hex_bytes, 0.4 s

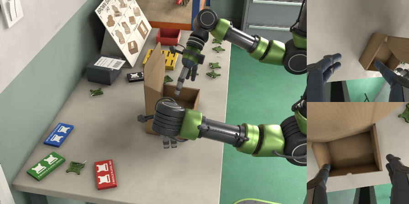R 104 748 1108, -18 98 -7, 40 14 91, 126, tips 0 -76 145, 12 74 147, -12 75 146. L 39 762 874, 6 91 41, -8 -41 91, 79, tips 0 48 146, 12 -47 147, -12 -48 147. Base. Camera 868, -1 60 80, 100 1 0

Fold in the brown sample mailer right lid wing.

8EDCFD78BAB0657A6D0008008008008008008008008008006F2BD288DB22A6BB137708007CE80180082080080081F800800800800
